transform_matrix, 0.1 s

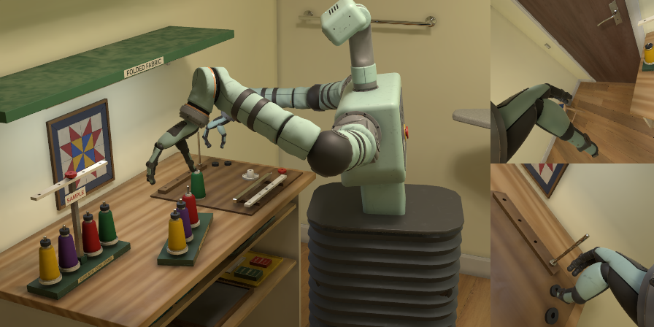R 594 -526 95, 0 3 -100, 100 -7 0, 36, tips 13 15 104, 18 63 105, 3 64 106. L 409 521 395, 0 0 -100, -71 -71 0, 81, tips 13 10 103, 18 -89 104, 3 -90 105. Base. Camera -64 1917 948, 21 -92 -34, -98 -21 -3
right matrix: 0.074 0.997 -0.002 0.594 0.997 -0.074 0.028 -0.526 0.028 -0.004 -1.000 0.095; gripper: 0.036; thumb: 0.013 0.015 0.104; index: 0.018 0.063 0.105; middle: 0.003 0.064 0.106
left matrix: 0.708 -0.706 0.001 0.409 -0.706 -0.708 0.001 0.521 0.000 -0.001 -1.000 0.395; gripper: 0.081; thumb: 0.013 0.010 0.103; index: 0.018 -0.089 0.104; middle: 0.003 -0.090 0.105
base: 0.000 0.000 0.000

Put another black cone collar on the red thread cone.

right matrix: 0.086 0.996 -0.001 0.602 0.996 -0.086 -0.001 -0.545 -0.001 -0.001 -1.000 0.073; thumb: 0.013 0.015 0.105; index: 0.018 0.064 0.105
left matrix: 0.708 -0.706 0.000 0.409 -0.706 -0.708 0.000 0.521 0.001 0.000 -1.000 0.395
